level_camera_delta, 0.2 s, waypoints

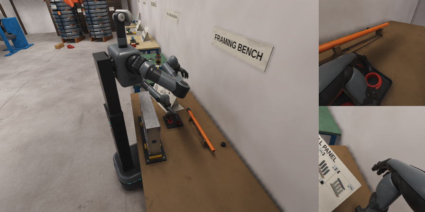R 155 627 1298, 2 100 0, 73 -1 68, 96, tips 16 -18 119, 30 111 121, 6 112 122, -18 111 118. L 69 950 1107, -26 81 -52, -94 -9 33, 23, tips 17 -19 108, 26 -73 109, 6 -44 67, -13 -41 60. Base. Camera 984, -2 57 82, 100 3 0

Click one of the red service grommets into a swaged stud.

R500500500t500500500i500500500m500501500r500500500 L500489500500500500485t501497499i500503499m500500500r500500500 B500500500
